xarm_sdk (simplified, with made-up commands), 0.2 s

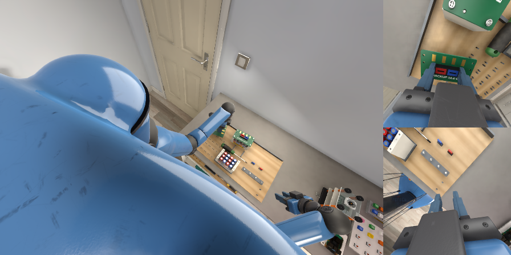R 377 -288 156, 19 25 -95, 78 -62 -1, 30. L 553 176 67, 2 -1 -100, -95 -30 -1, 55. Base. Camera 81 43 874, 36 32 -88, 66 -75 0
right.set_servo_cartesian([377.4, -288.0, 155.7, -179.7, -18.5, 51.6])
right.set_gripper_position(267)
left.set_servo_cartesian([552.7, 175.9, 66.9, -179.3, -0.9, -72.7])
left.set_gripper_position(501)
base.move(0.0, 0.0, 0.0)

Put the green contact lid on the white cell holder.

right.set_servo_cartesian([376.7, -288.2, 156.0, -179.7, -18.6, 51.6])
left.set_servo_cartesian([529.2, 150.5, 99.0, -175.3, -4.3, -61.3])
left.set_gripper_position(411)
base.move(-0.1, -0.1, 0.0)
